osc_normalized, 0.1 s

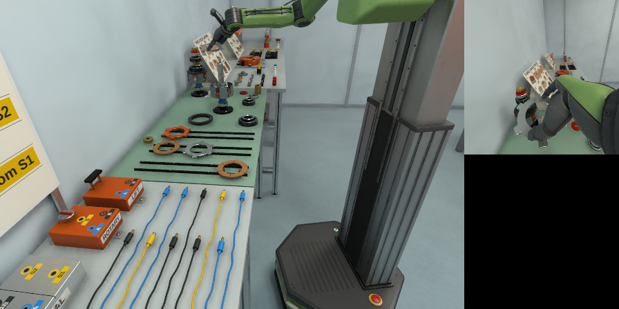R 462 -612 1091, 59 -35 -73, -35 -92 16, 51, tips 15 3 125, 16 93 126, 6 45 63, -10 42 56. Base. Camera 493 761 1303, -6 -86 -51, -99 10 -4

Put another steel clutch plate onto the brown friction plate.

[-0.045, 0.132, 0.033, -0.025, -0.014, 0.078, 0.25, 0.000, 0.000, 0.000, 0.000, 0.000, 0.000, 0.000, 0.000, 0.000, 0.000, 0.000, 0.000, 0.000, 0.000, 0.000]
